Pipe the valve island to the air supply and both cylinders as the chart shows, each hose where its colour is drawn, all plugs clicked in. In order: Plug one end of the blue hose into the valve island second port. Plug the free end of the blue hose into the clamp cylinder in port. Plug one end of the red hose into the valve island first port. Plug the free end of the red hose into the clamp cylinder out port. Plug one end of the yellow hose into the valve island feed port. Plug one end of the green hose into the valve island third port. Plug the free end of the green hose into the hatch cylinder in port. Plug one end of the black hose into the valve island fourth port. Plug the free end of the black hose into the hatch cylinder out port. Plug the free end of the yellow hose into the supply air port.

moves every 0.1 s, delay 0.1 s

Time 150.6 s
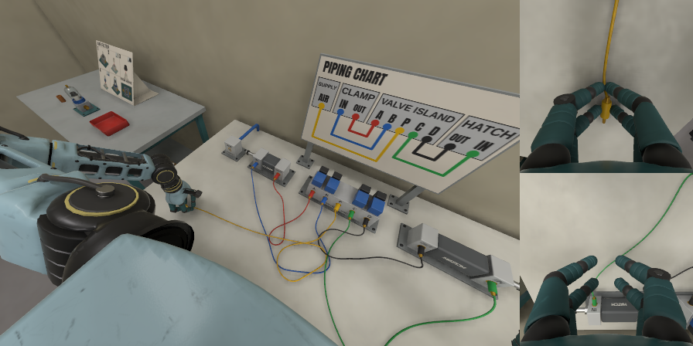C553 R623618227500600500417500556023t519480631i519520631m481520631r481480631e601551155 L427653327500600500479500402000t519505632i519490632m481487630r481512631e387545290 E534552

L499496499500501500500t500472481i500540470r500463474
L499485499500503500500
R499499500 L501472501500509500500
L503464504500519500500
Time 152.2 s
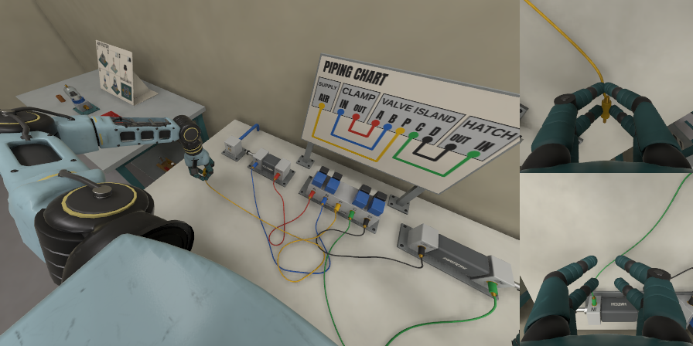C553 R623618227500600500417500556023t519480631i519520631m481520631r481480631e601551155 L442640357500600499401499490000t519502631i519492631m481488630r481511630e395553306 E534552

L517503543501537500500
L519504543501534500500
L520505540501525500500
L520505535502515500500e530513523
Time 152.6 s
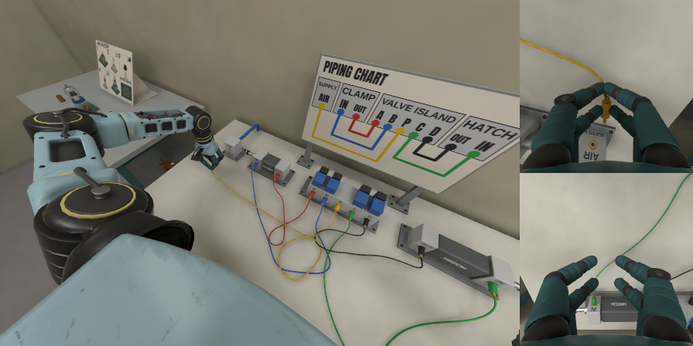C553 R623618227500600500417500556023t519480631i519520631m481520631r481480631e601551154 L448642372500600499406501534000t519502631i519492631m481488630r481511630e404560315 E534552

L516504525
L509503515
L503501507
hold
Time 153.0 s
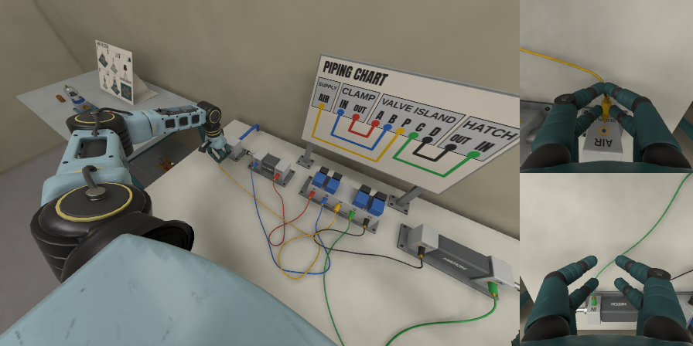C553 R623618227500600500417500556023t519480631i519520631m481520631r481480631e601551154 L453644382500600499411501546000t519502631i519492631m481488630r481511630e412564321 E534552

hold
hold
L500500499
hold
hold
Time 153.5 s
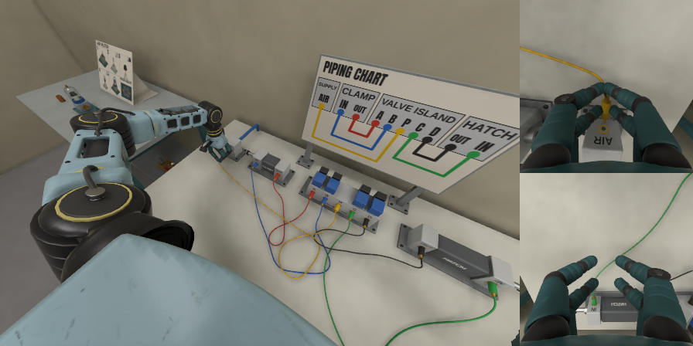C553 R623618227500600500417500556023t519480631i519520631m481520631r481480631e601551154 L454644383500600500411500546000t519502631i519492631m481488630r481511630e413565322 E534552

hold
hold
L500499499
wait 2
L501499501500502500500
L502499504500503500500
L503499506500504500500
L503499507
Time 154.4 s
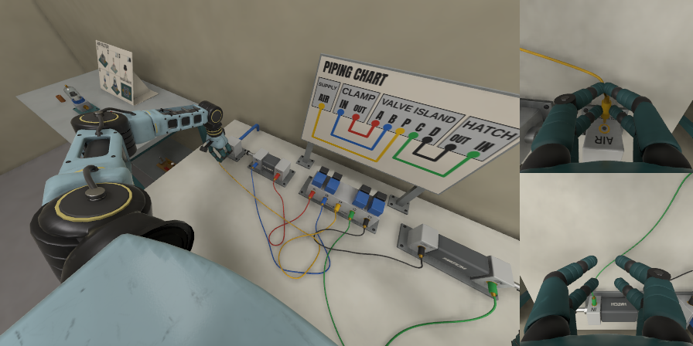C553 R623618227500600500417500556023t519480631i519520631m481520631r481480631e601551154 L454644383500600500412500548000t519502631i519492631m481488630r481511630e414565322 E534552

L503499506
L502499505
L502499503
L502499503
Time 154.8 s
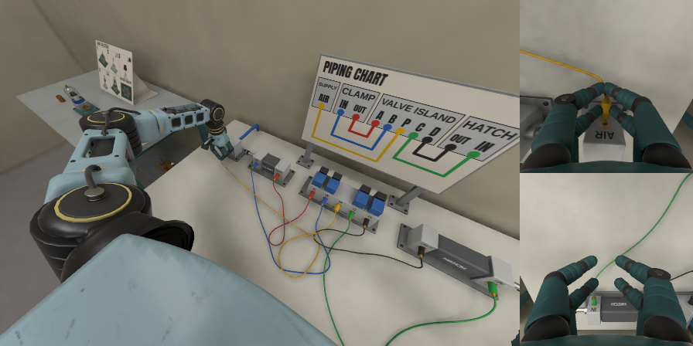C553 R623618227500600500417500556023t519480631i519520631m481520631r481480631e601551154 L455644385500600500413500550000t519502631i519492631m481488630r481511630e416566324 E534552

L503499504
L504499505
L505500506
L506500508
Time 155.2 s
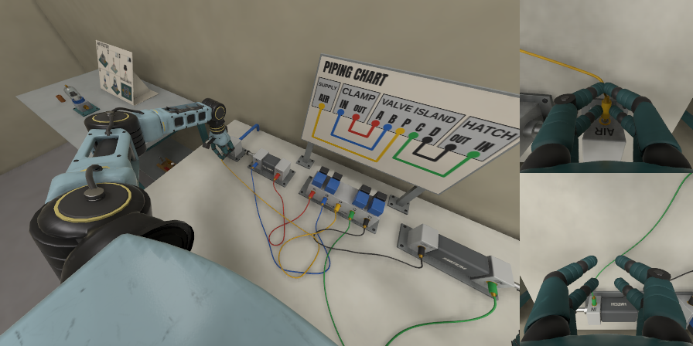C553 R623618227500600500417500556023t519480631i519520631m481520631r481480631e601551154 L456643387500600500413500549000t519502631i519492631m481488630r481511630e418566325 E534552

L507500509
L507499509
L506499508
hold
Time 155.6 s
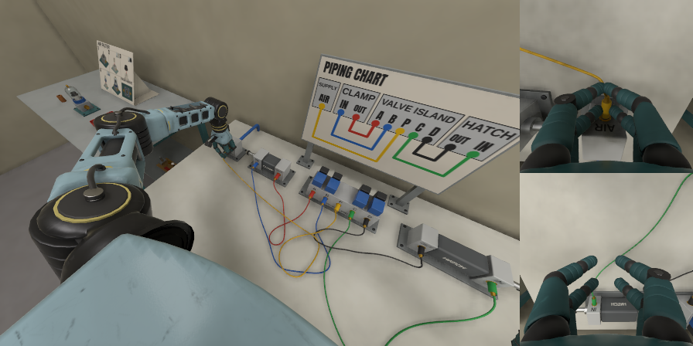C552 R623618227500600500417500556023t519480631i519520631m481520631r481480631e601551155 L458643390500600500413500549000t519502631i519492631m481488630r481511630e422567327 E534552

L502500501
L500499499
L499499497
L499499497
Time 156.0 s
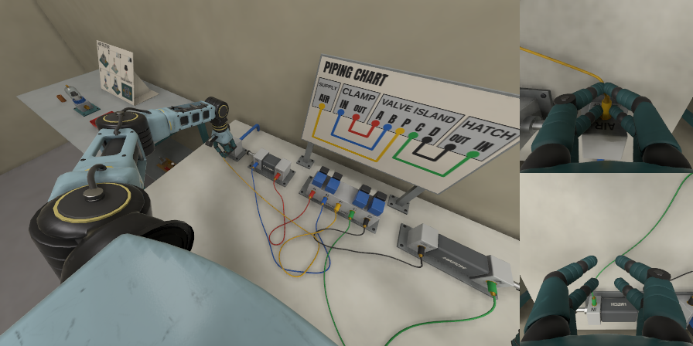C553 R623618227500600500417500556023t519480631i519520631m481520631r481480631e601551155 L458644390500600500413500549000t519502631i519492631m481488630r481511630e422567327 E534552

hold
hold
hold
hold
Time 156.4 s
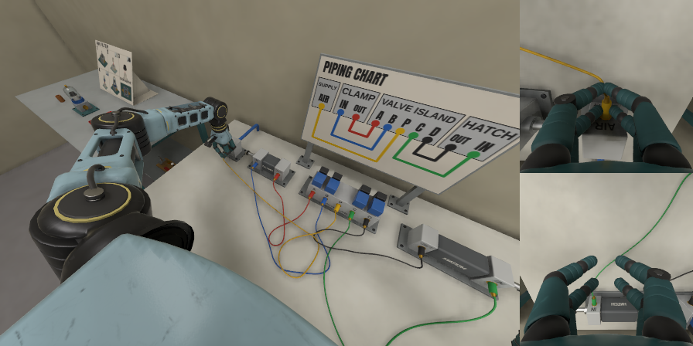C553 R623618227500600500417500556023t519480631i519520631m481520631r481480631e601551154 L458643389500600500413500550000t519502631i519492631m481488630r481511630e420567325 E534552

Lt500478485i500535475m500533479r500467478
L501499498t500493494i500518489m500518491r500481490
Lt500511499i500497498m500500499r500501499
Lt500517501i500488500m500493501r500508501
Lt500517501i500485501m500491501r500508500
L500498499t500509501i500486501m500492501r500507500
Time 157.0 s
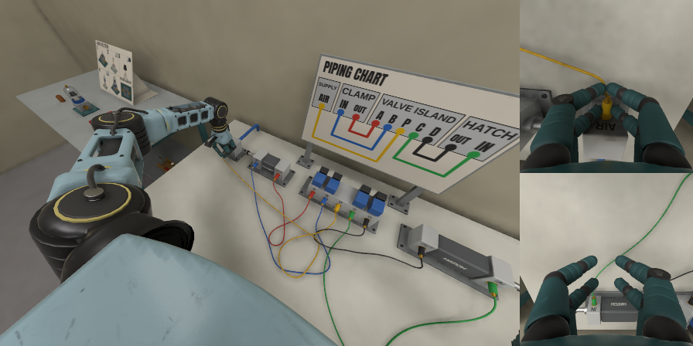C553 R623618227500600500417500556023t519480631i519520631m481520631r481480631e601551154 L458643389500600500413500550005t519511630i519490630m481486630r481515631e420567325 E534552

L499490498i500495500m500497500r500503500
L498479496t500499500
L495468485500501500500i500502500r500499500
L493462472500502500500
